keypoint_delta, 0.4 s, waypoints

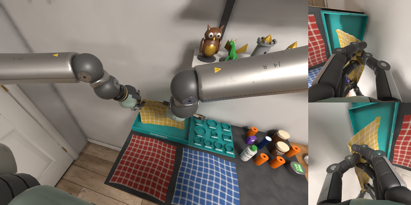R 95 430 399, 7 78 62, -33 61 -72, 0, tips 0 -9 145, 23 -8 143, 0 7 149, -23 -4 144. L -73 429 454, 31 78 54, 16 -61 78, 0, tips 0 5 145, 23 6 143, 0 -11 150, -23 4 144. Base. Camera 651, 0 69 72, 100 0 0

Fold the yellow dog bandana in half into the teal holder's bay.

R500500500t500515492i500500500m500485494r500497499 L500500500t500484492i500500500m500518493r500502499 B500500500
